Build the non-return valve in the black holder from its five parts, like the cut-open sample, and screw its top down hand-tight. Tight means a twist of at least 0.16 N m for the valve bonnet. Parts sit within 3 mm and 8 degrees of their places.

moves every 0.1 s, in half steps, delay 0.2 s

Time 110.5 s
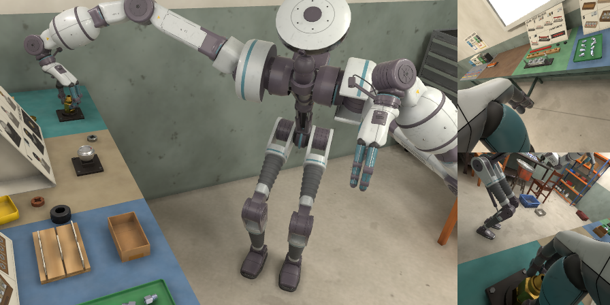C531 R349703660500600501585501447035t521526653i534583654m509581654e424605677 L598650488500600500534500594119t521514652i530370654m506370654e695670513

R498502501500588503500
R497502502498596501500t503519496m499493498
R497504502498600501500t504519496
R497504502498600501500
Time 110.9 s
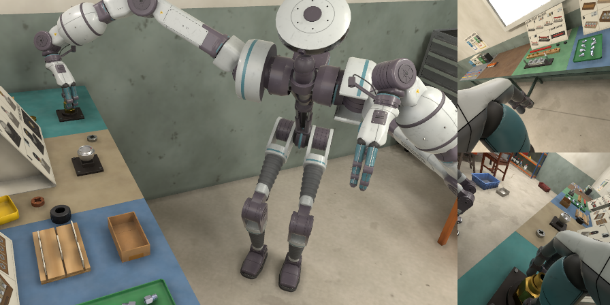C531 R349703660500600501550501413033t519528653i534583655m509581654e428597680 L599650488500600500534500594119t521514652i530370654m506370654e695670513

R499502498500500500500t508518496
hold
R494504499
hold
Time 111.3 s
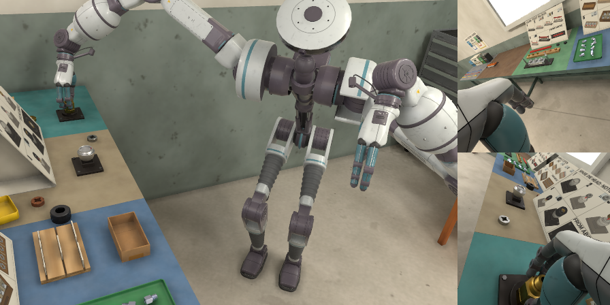C531 R349703661500600500506500400032t519529653i534582655m509582655e434588683 L599650488500600500534500594119t521514652i530370654m506370654e695670513

Rt501518496i499494498m500493497
hold
hold
hold
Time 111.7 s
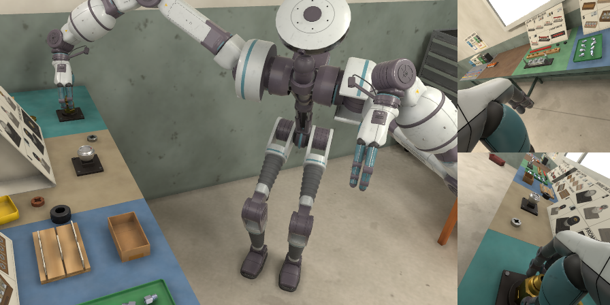C531 R348703661501600500516500401032t523529653i534582655m509581654e433591683 L599650488500600500534500594119t521514652i530370654m506370654e695670513

hold
Rt500518496
Rt500510498i499497499m500496498
Rt500501500i500499500m500499500
R502500499500496500500t500499500i500501500m500501500
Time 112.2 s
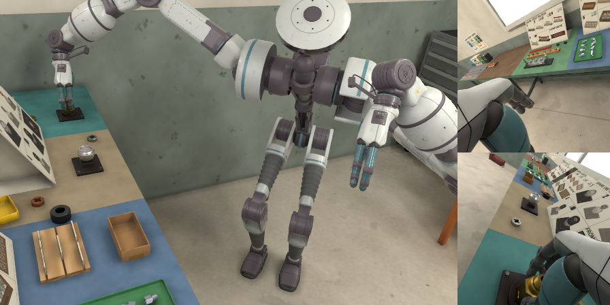C531 R348703661501600501516500401032t523529653i534582654m509581654e433591683 L598650488500600500534500594119t521514652i530370654m506370654e695670513

R502500499500494500500
R500500500500486500500t500501500i500502500m500501500
R500500500500472500500t501500500i500502500m500502500
R500500500500450500500t501497499i500505500m500505500
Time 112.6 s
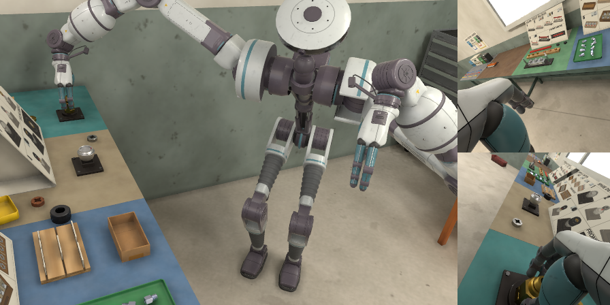C531 R348704661501600501518500402036t523526653i534583654m509582654e433591683 L598650488500600500534500594119t521514652i530370654m506370654e695670513

R498500501500424500500t499494499i500509500m500511500
R497500502499406498500t498494499
R498500504500398497500t497496500
R498500504502416499500t498500500
